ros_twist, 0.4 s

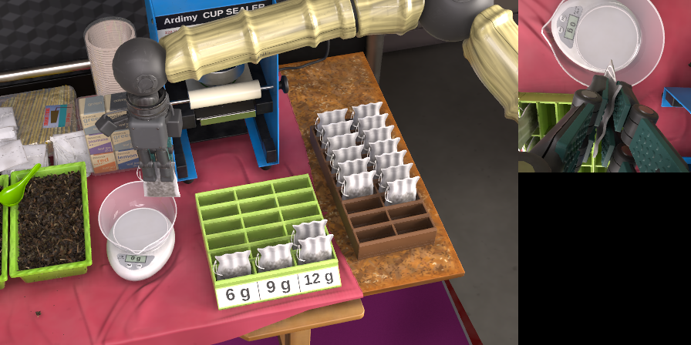R 882 -128 187, 0 0 -100, 45 -90 0, 7. Base. Camera 235 640 1274, 34 -58 -74, -87 -48 -2

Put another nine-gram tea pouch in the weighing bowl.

twist: {linear: {x: 0.083, y: 0.056, z: -0.060}, angular: {x: 0.00, y: 0.00, z: -0.06}}
gripper: {position: 0.006}
cmd_vel: {linear: {x: -0.001, y: 0.000}, angular: {z: -0.001}}
